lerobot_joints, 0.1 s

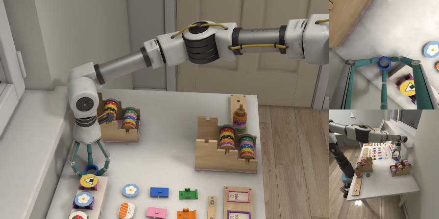R joints 78 35 -88 40 -95 74 95, 716 -336 15, 4 -2 -100, -3 100 -2, 39, tips 0 -25 200, 23 13 200, -23 13 200. Torso joints 325. Base. Camera 629 727 1115, -10 -76 -64, -99 15 -2
{"j1.pos": 78.4, "j2.pos": 34.7, "j3.pos": -87.7, "j4.pos": 40.3, "j5.pos": -95.0, "j6.pos": 74.5, "j7.pos": 94.6, "grip.pos": 22, "thumb_x.pos": 0.0, "thumb_y.pos": -25.1, "thumb_z.pos": 200.1, "index_x.pos": 22.8, "index_y.pos": 13.2, "index_z.pos": 200.1, "middle_x.pos": -23.0, "middle_y.pos": 13.4, "middle_z.pos": 200.3, "t1.pos": 324.9, "forward.pos": 0.0, "left.pos": 0.0, "turn_left.pos": 0.0}

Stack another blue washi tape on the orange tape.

{"j1.pos": 79.0, "j2.pos": 35.5, "j3.pos": -87.7, "j4.pos": 41.7, "j5.pos": -95.1, "j6.pos": 75.1, "j7.pos": 95.2, "grip.pos": 13, "thumb_x.pos": 0.0, "thumb_y.pos": -8.1, "thumb_z.pos": 194.5, "index_x.pos": 2.7, "index_y.pos": 1.7, "index_z.pos": 193.0, "middle_x.pos": -1.5, "middle_y.pos": 0.9, "middle_z.pos": 192.2, "t1.pos": 324.8, "forward.pos": -0.2, "left.pos": 0.0, "turn_left.pos": 0.0}
